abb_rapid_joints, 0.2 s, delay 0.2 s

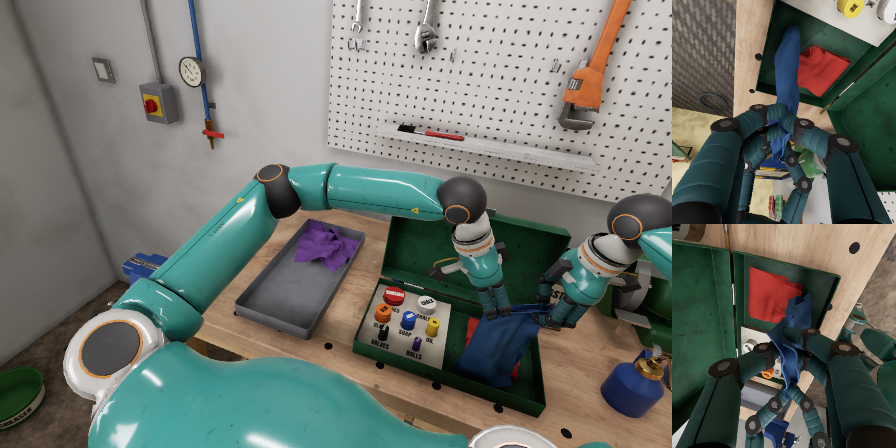R joints 120 107 -74 120 115 -87 -149, 410 -323 211, 20 15 -97, -96 -18 -23, 0, tips 0 -6 143, 12 7 145, -12 8 145. L joints 130 20 -68 85 -82 71 110, 390 -244 212, 12 -46 -88, 97 23 1, 0, tips 0 6 143, 12 -6 145, -12 -5 145. Torso joints 428. Base. Camera -125 -86 665, 80 22 -55, 30 -95 5
T_ROB_R: MoveAbsJ [120.3,106.7,-74.4,119.5,115.3,-87.4,-148.9], vmax, fine, tool0;
T_ROB_R: g_MoveTo 0.0;
T_ROB_R: Set_thumb [0.0,-5.6,142.7];
T_ROB_R: Set_index [11.5,7.4,145.0];
T_ROB_R: Set_middle [-11.5,7.7,144.8];
T_ROB_L: MoveAbsJ [130.0,20.1,-67.8,85.2,-81.6,70.8,110.3], vmax, fine, tool0;
T_ROB_L: g_MoveTo 0.0;
T_ROB_L: Set_thumb [0.0,5.5,143.2];
T_ROB_L: Set_index [11.5,-5.8,145.0];
T_ROB_L: Set_middle [-11.5,-5.5,144.6];
Set_torso [428.0];
Set_base [0.0,0.0,0.0];

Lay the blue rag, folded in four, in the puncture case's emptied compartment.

T_ROB_R: MoveAbsJ [118.3,104.3,-75.5,116.7,113.8,-86.0,-147.9], vmax, fine, tool0;
T_ROB_R: Set_thumb [0.0,9.2,134.7];
T_ROB_R: Set_index [11.5,-5.4,139.0];
T_ROB_R: Set_middle [-11.5,-4.0,139.7];
T_ROB_L: MoveAbsJ [128.4,19.1,-68.6,81.5,-82.0,70.7,104.6], vmax, fine, tool0;
T_ROB_L: g_MoveTo 0.1;
T_ROB_L: Set_thumb [0.0,-10.4,134.2];
T_ROB_L: Set_index [11.5,6.9,138.9];
T_ROB_L: Set_middle [-11.5,6.4,138.7];
Set_base [0.2,0.2,0.0];
